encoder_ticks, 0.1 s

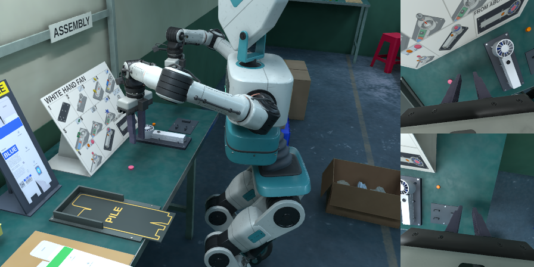R joints 104 67 -84 123 -75 103 -107, 357 -281 108, 0 0 -100, -25 -97 0, 30. L joints 118 24 -112 94 115 -79 30, 463 94 81, 0 -1 -100, -53 -85 0, 36. Torso joints 232. Base. Camera 235 1311 755, 0 -88 -47, -100 -2 4
3236,2806,1094,3443,1199,3219,827,30,3393,2320,771,3118,3360,1150,2393,36,232,0,0,2048

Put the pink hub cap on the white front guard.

3234,2806,1093,3444,1197,3217,827,30,3397,2403,747,3145,3339,1143,2339,36,233,0,0,2048
